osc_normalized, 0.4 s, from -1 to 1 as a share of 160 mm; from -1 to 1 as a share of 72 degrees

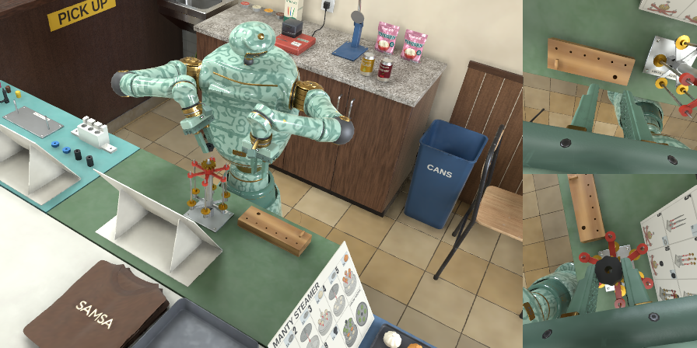R 472 -9 321, 15 46 -88, 96 -27 2, 29. L 506 181 294, 0 2 -100, -26 -96 -2, 28. Base. Camera 1768 511 1356, -75 -19 -63, -29 95 6

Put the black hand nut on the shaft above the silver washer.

[0.000, -0.008, -0.133, 0.112, -0.017, 0.000, 0.66, 0.000, 0.000, 0.000, 0.000, 0.000, 0.000, 0.49, 0.000, 0.000, 0.000]
